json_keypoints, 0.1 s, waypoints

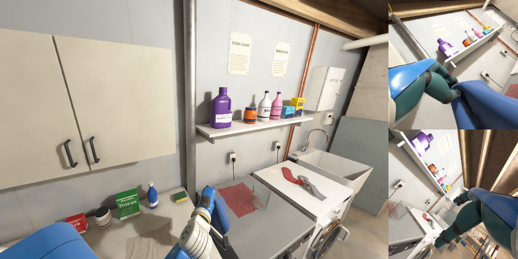R 489 -217 1204, 79 4 -62, 62 3 79, 96, tips 15 -12 123, 21 106 124, 4 106 125. L 560 219 1248, 73 21 -65, -62 -18 -76, 3, tips 13 -29 123, 21 -47 124, 4 -48 126. Base. Head 31 18. Camera 132 49 1698, 82 49 -30, 51 -86 0
{"right": {"points": [394.8, -221.8, 1277.7, 453.4, -218.8, 1158.0, 524.8, -215.3, 1249.4], "thumb": [15.1, -12.1, 123.1], "index": [21.2, 105.7, 124.2], "middle": [4.0, 106.4, 125.3]}, "left": {"points": [472.4, 193.7, 1325.7, 553.1, 216.6, 1239.0, 567.5, 220.8, 1256.7], "thumb": [12.5, -29.1, 123.4], "index": [21.4, -46.7, 124.4], "middle": [3.6, -47.9, 126.2]}, "base": [0.0, 0.0, 0.000], "head": [0.536, 0.306]}

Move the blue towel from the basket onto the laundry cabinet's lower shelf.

{"right": {"points": [394.8, -222.3, 1277.7, 453.4, -218.6, 1158.0, 524.9, -215.6, 1249.4], "thumb": [15.0, -12.0, 123.1], "index": [21.2, 105.6, 124.3], "middle": [4.0, 106.3, 125.3]}, "left": {"points": [472.6, 193.5, 1325.8, 554.0, 216.9, 1240.3, 566.5, 220.5, 1255.5], "thumb": [18.5, -59.9, 111.0], "index": [17.8, -26.5, 112.9], "middle": [4.9, -36.2, 118.5]}, "base": [-37.2, 27.1, 0.176], "head": [0.536, 0.310]}
